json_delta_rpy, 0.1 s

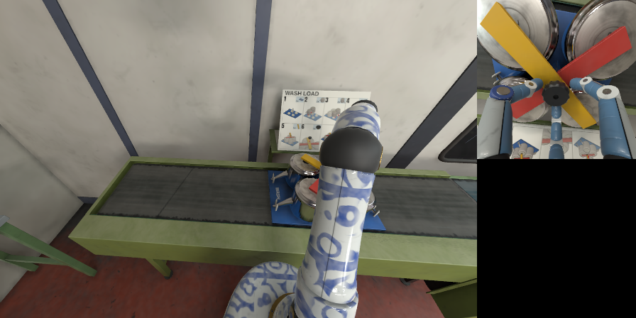R 542 -202 195, 0 0 -100, 38 92 0, 50, tips 0 -33 146, 29 16 147, -28 16 147. Base. Camera 23 156 704, 73 4 -68, 6 -100 0

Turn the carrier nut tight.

{"arm": {"rotation": {"roll": 0.0, "pitch": 0.0, "yaw": 11.6}}}
